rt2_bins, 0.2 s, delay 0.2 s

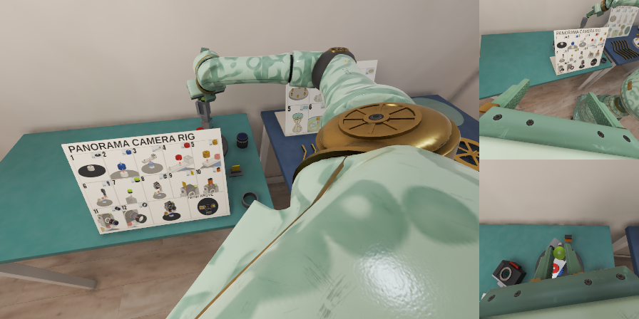R 554 -479 246, 60 -35 -72, -50 -87 1, 22. L 490 311 410, 23 -72 -65, -96 -29 -2, 110. Base. Head -54 50. Camera 94 -62 619, 37 -52 -77, -81 -58 0

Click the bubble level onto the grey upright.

0 140 120 127 128 128 128 255 128 128 128 128 128 128 0 128 128 128 128 128
